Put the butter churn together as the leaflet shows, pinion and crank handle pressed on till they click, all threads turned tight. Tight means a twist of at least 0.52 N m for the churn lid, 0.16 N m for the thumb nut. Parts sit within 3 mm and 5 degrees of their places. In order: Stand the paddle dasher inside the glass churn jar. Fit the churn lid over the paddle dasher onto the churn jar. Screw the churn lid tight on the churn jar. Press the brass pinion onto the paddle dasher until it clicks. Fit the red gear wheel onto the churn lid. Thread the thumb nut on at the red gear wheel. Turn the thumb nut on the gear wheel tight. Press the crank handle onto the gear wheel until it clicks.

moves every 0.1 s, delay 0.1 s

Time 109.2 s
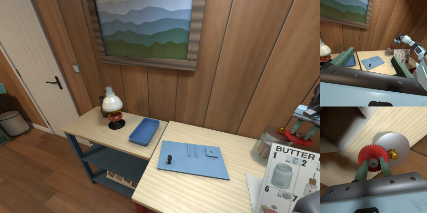C531 R659598349500600500441500581034e638551276 L432522295572514568569498427110e363576223

hold
hold
R500500500500512500500
R500501500500533500500
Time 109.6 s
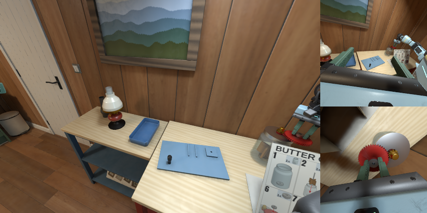C531 R659598349500600500443500582026e638551276 L432522295572514568569498427110e363576223

R500501501500547500500
R500501501500552500500
R500501501500552500500
R500501501500552500500
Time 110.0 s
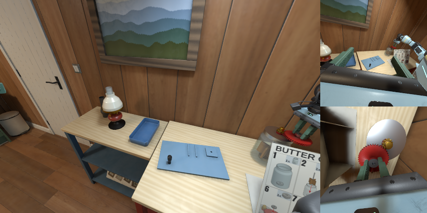C531 R659598349500600500508500600026e638551276 L432522295572514568569498427110e363576223

R500501501500552500500
R500501501500553500500
R500501501500553501500
R500501501500552501500
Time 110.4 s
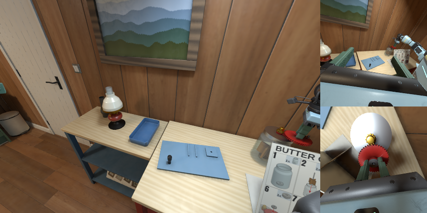C531 R659598349500600500569500572026e639552275 L432522295572514568569498427110e363576223

R500501501499552500500
R500501501499552500500
R500501501500553501500e501497499
R500501501500552500500
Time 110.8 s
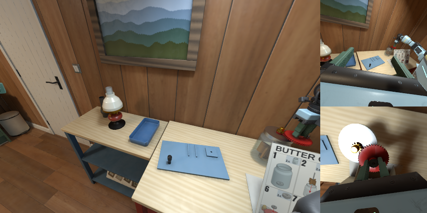C531 R659598349500600499600500492026e638552276 L432522295572514568569498427110e363576223

R500501501500553500500
R500501501500553500500
R500501501500553500500
R500501501500552500500
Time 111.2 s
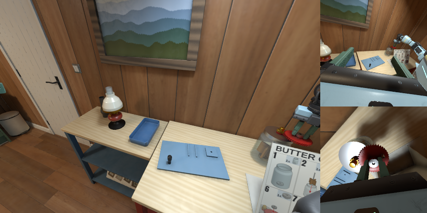C531 R659598349500600500565500424026e638551276 L432522295572514568569498427110e363576223

R500501501500552500500
R500501501500553500500
R500501501500553501500
R500501501500553501500
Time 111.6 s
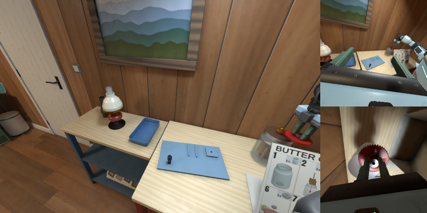C531 R659599349500600500492500400026e638551275 L432522295572514568569498427110e363576223

R500501501500552500500
R500501501500552500500
R500501501500552501500
R500500500500553501500
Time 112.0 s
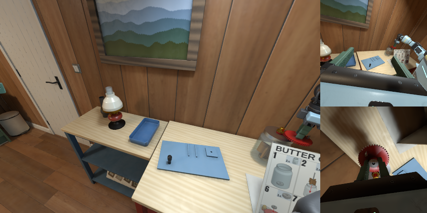C531 R659599349500600500424500435026e639552275 L432522295572514568569498427110e363576223

R500500500500541500500
R500500500500520500500
hold
hold
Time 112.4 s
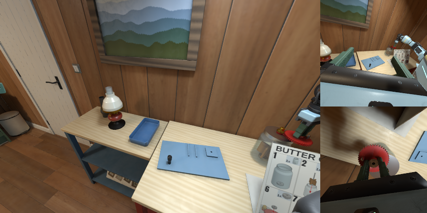C531 R659599349500600500403500477026e639552275 L432522295572514568569498427110e363576223

R500500501500500500510
R500500500500500500508
R500500500
hold
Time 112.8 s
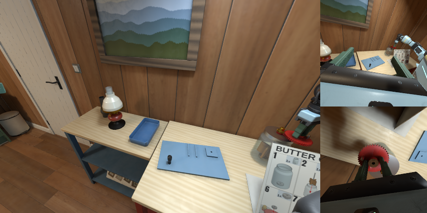C531 R658599349500600500403500477034e639552275 L432522295572514568569498427110e363576223

R500498500500499500500
R500490500500492500500
R500483501500482500500
R500487501500466500500
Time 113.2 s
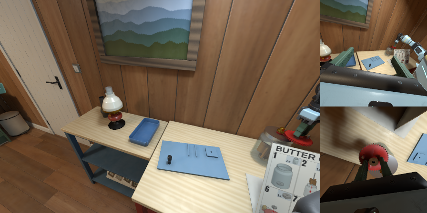C531 R659596349500600500405500469034e638551275 L432522295572514568569498427110e363576223

R500495500500452500500
R500500500500446500500
R500501500500444500500
R500500500500444499500
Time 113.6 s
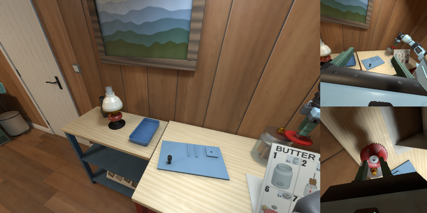C531 R659593350500600500448500415034e638551276 L432522295572514568569498427110e363576223

R500500500500445499500
R500500500500445500500
R500500500500444500500
R500500500501445500500
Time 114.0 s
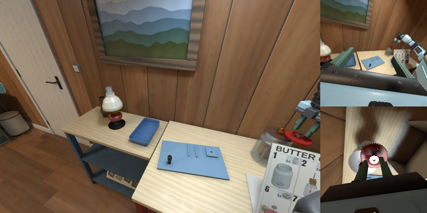C531 R659593350500600500528500404034e638551277 L432522295572514568569498427110e363576223

R500500500501445500500
R500500500500445500500
R500500500500445499500
R500500500501445500500
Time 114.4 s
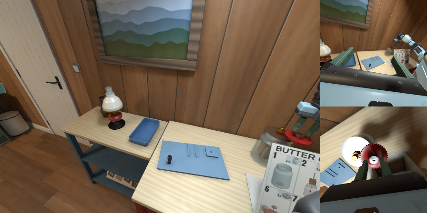C531 R659593350500600500590500456034e638551277 L432522295572514568569498427110e363576223

R500500500500444500500
R500500500500445500500
R500500500500445500500
R500500500501445500500
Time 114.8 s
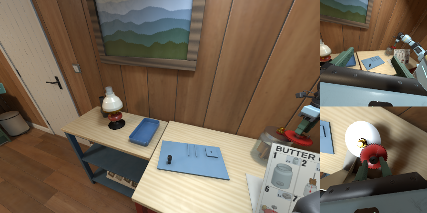C531 R658593350500600500596500527034e638552277 L432522295572514568569498427110e363576223

R500500500501445500500e502495498
R500500500500445500500
R500500500500442500500
R500501500500443500500
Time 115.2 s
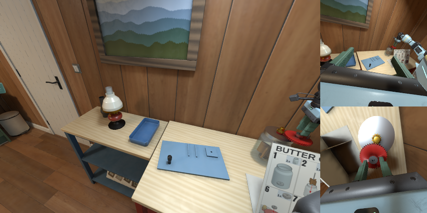C531 R659593350500600500536500593034e638550276 L432522295572514568568498427110e363576223

R500502500501449500500
R500509500501468500500
R500517500500488500500
R500514500
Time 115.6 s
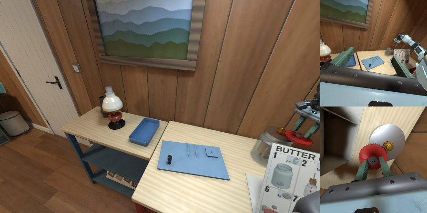C531 R659596349500600500477500597034e638551276 L432522295572514568569498427110e363576223

hold
hold
R500499500500501500466
hold
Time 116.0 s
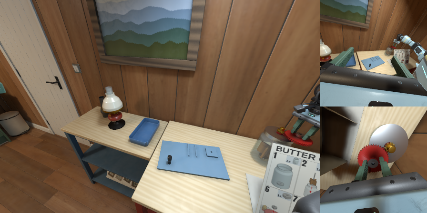C531 R659599349500600500477500597034e638551276 L432522295572514568569498427110e363576223

R500500500
hold
R499500501500503500500
R499501501500521500500
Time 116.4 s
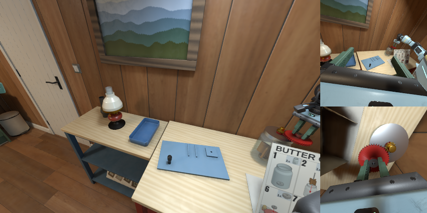C531 R659598349500600500478500597026e638551276 L432522295572514568569498427110e363576223

R499501501500541500500
R499502501500551500500
R499502501500553500500
R500502501500553500500
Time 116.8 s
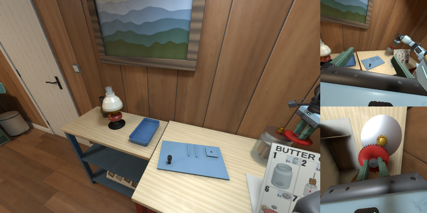C531 R659599349500600500527500596026e638552276 L432522295572514568569498427110e363576223

R500502501500553500500
R500502501500553500500
R500502501500553501500
R500502501500553501500
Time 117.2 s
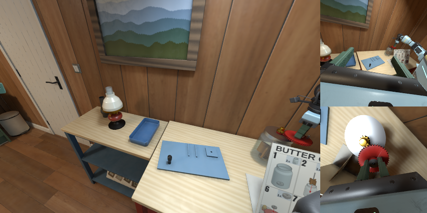C531 R659599349500600500591500540025e638552275 L432522295572514568569498427110e363576223

R500502501499553500500
R500502501499553500500
R500502501500553501500
R500502501500553500500
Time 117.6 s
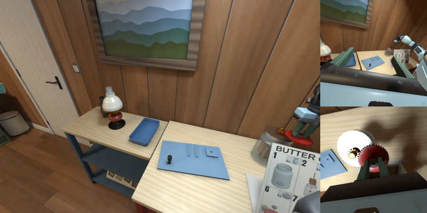C531 R659599349500600500593500464025e638552276 L432522295572514568569498427110e363576223

R500502501500553500500
R499502501500553501500
R500502501500553501500
R500502501500553500500
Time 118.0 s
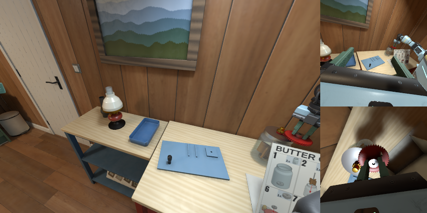C531 R659599349500600500541500409025e638552276 L432522295572514568569498427110e363576223

R499502501500553500500
R499502501500553501500
R500502501500553501500
R500502501500553501500e501496501
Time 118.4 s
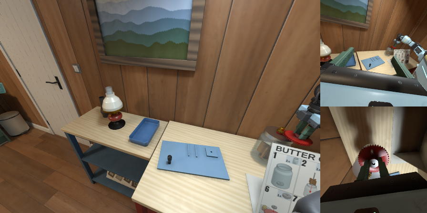C531 R659599349500600500464500407025e638552275 L432522295572514568569498427110e363576223

R500502501500553501500
R500501501500554501500
R499500501499550501500
R499500501500531501500
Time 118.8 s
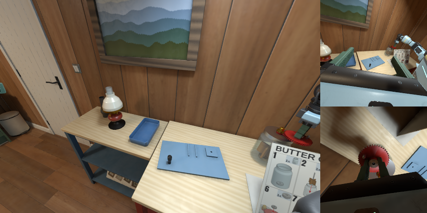C531 R659599349500600500413500451025e639552275 L432522295572514568569498427110e363576223

R500500501500511501500
hold
hold
R499500501500500500510
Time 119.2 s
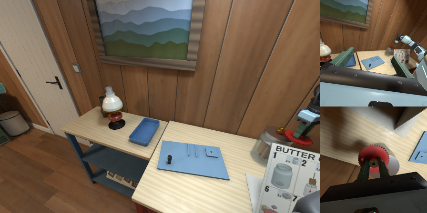C531 R659599349500600500403500476025e638552276 L432522295572514568569498427110e363576223

R499500501500500500509
R500500501
hold
R500498500500499501500
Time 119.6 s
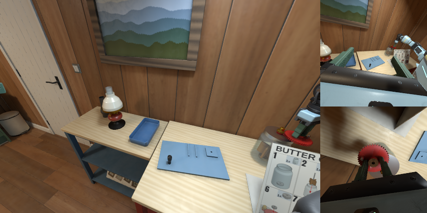C531 R659599350500600500403500476034e638552276 L432522295572514568569498427110e363576223

R500490500500492500500
R500483500500482500500
R500486500500466500500
R500495500500452500500
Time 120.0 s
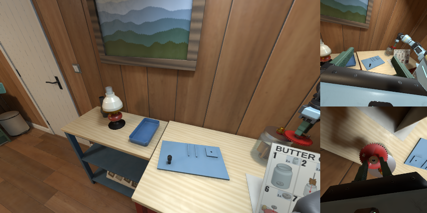C531 R659594350500600500409500458034e638551276 L432522295572514568569498427110e363576223

R501500500500446500500
R501501500500445500500
R500500500501445500500
R499500500501444500500
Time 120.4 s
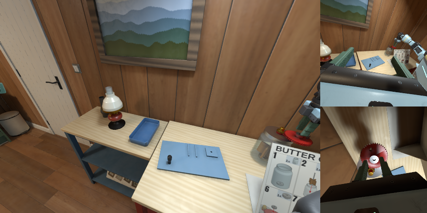C531 R659593350500600499457499410034e638551277 L432522295572514568569498427110e363576223

R500500500501444499500
R500500500500445499500
R500500500500445500500
R500500500500445500500
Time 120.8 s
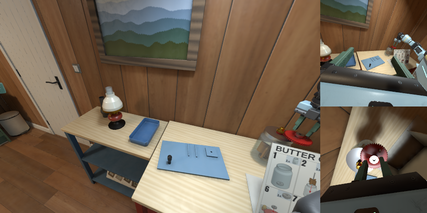C531 R659593350500600500548500412034e638551277 L432522295572514568569498427110e363576223

R500500500500445500500
R500500500500445500500
R500500500501444500500
R500500500501445500500
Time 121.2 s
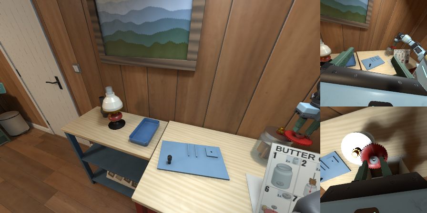C531 R659593350500600499597500476034e638551277 L432522295572514568569498427110e363576223

R500500500500445500500
R500501500500444500500
R500501500501445500500
R500500500501445500500e502495498
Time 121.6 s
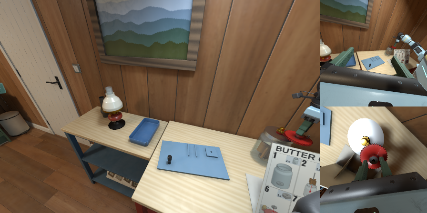C531 R659594350500600499588500547034e638552277 L432522295572514568569498427110e363576223

R500499500500444500500
R501499500500442500500
R500500500500444500500
R500502500500449499500
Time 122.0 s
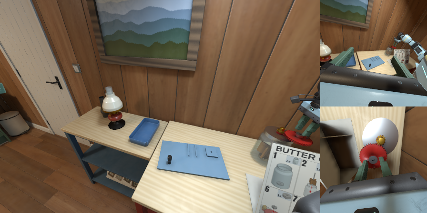C531 R659593350500600500515500599034e638550277 L432522295572514568568498427110e363576223

R500511500501468500500
R500518500
R500514500500498500500
hold
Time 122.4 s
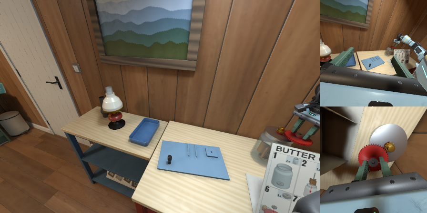C531 R659598350500600500476500597034e638551276 L432522295572514568568498427110e363576223

hold
R500500500500501500466
hold
R500500500
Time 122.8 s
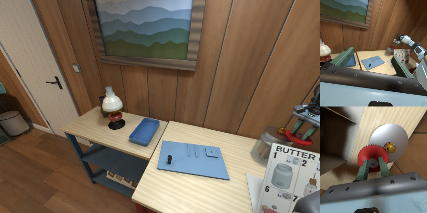C531 R659599349500600500477500597026e638551276 L432522295572514568569498427110e363576223

hold
R499500501500503500500
R499500501500521500500
R499501501500541500500
